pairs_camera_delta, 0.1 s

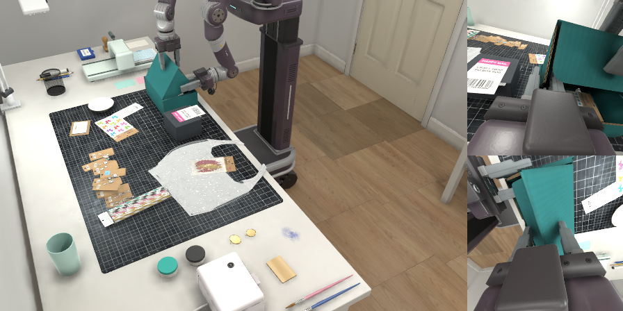R -267 -381 1761, 1 78 63, -90 28 -34, 54. L -213 -286 1741, -88 38 -29, -46 -58 67, 24. Base. Camera 1011, 0 -77 -64

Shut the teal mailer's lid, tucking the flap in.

R: position x=+0 y=+1 z=+1 rotation rx=-0.1 ry=+0.1 rz=+0.3 grip=-1 | L: position x=+26 y=-11 z=+9 | base forward=+0 left=+0 turn_left=+0.0
